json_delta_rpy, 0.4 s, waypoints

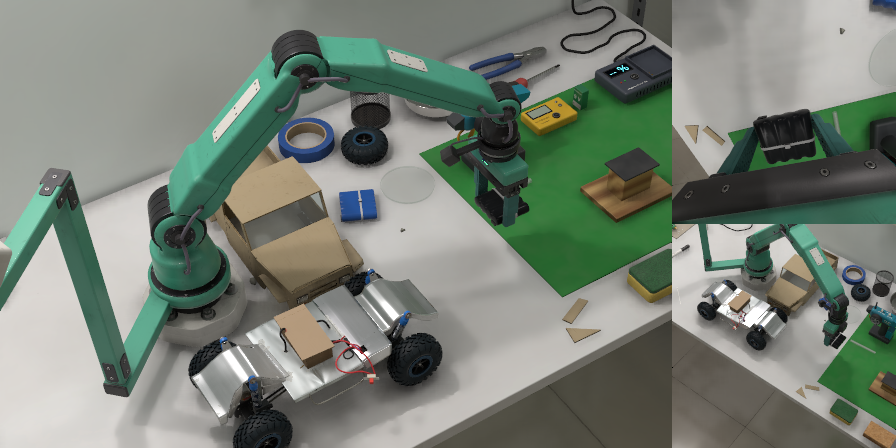R 475 238 117, 0 0 -100, -68 73 0, 74. Camera 655 -1146 1429, -23 68 -70, 96 26 -6

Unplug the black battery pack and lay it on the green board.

{"arm": {"position": {"x": 41.6, "y": 71.2, "z": -53.5}, "rotation": {"roll": 0.1, "pitch": -0.2, "yaw": 1.7}, "grip": 0.58}}
